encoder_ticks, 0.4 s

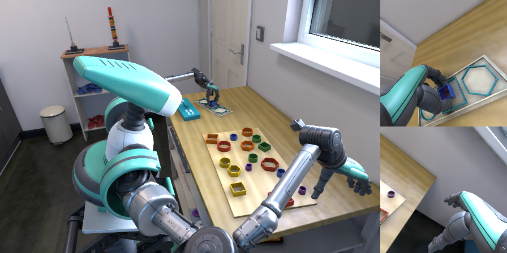R joints 122 71 -81 98 -99 80 -152, 591 -349 194, 0 0 -100, 100 -1 0, 96, tips 15 -12 123, 21 106 124, 4 106 125, -13 107 122, -28 104 102. L joints 117 79 -101 68 84 -56 12, 583 626 37, -3 1 -100, -93 -37 3, 30, tips 15 -24 125, 24 -68 125, 6 -70 126, -10 -41 63, -21 -40 57. Torso joints 130. Base. Camera 115 -746 696, 20 84 -50, 97 -25 -5
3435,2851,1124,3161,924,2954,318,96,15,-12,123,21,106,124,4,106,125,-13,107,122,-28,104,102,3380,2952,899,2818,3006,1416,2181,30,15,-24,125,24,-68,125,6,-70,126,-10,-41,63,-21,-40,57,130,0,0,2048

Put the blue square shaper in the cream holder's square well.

3435,2851,1124,3161,924,2954,318,96,15,-12,123,21,106,124,4,106,125,-13,107,122,-28,104,102,3365,2952,896,2817,3009,1433,2183,15,15,-27,125,23,-67,126,6,-70,125,-10,-41,64,-21,-39,58,130,0,0,2048
